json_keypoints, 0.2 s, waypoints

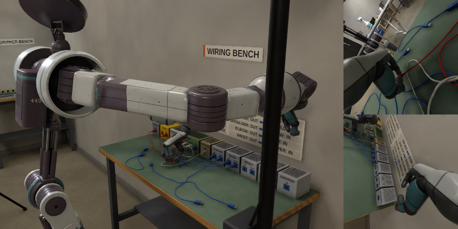R 762 -584 305, 15 -13 -98, 63 77 0, 14, tips 24 34 133, 26 83 136, 9 55 93. L 576 -11 31, -13 -26 -96, 93 -37 -2, 0, tips 24 -44 133, 27 -71 135, 9 -54 80. Base. Camera -370 -1276 739, 58 77 -27, 80 -60 -2
{"right": {"points": [743.8, -569.0, 422.3, 751.4, -597.5, 304.7, 773.2, -570.7, 304.6], "thumb": [23.9, 33.8, 133.3], "index": [25.7, 82.8, 135.6], "middle": [8.7, 54.6, 92.6]}, "left": {"points": [590.9, 20.8, 146.3, 585.0, -14.6, 31.3, 566.4, -7.1, 31.7], "thumb": [24.0, -43.9, 133.2], "index": [27.0, -71.4, 135.1], "middle": [8.8, -54.1, 80.0]}, "base": [0.0, 0.0, 0.000]}

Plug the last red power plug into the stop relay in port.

{"right": {"points": [744.0, -568.9, 421.8, 751.5, -597.3, 304.2, 773.1, -570.9, 304.2], "thumb": [23.9, 33.1, 133.3], "index": [25.0, 82.1, 135.5], "middle": [8.7, 54.6, 92.7]}, "left": {"points": [590.8, 20.5, 147.8, 584.6, -14.8, 32.9, 566.1, -7.3, 33.3], "thumb": [24.3, -47.3, 132.0], "index": [28.0, -66.4, 133.1], "middle": [8.8, -56.1, 79.0]}, "base": [-0.1, 0.0, 0.000]}
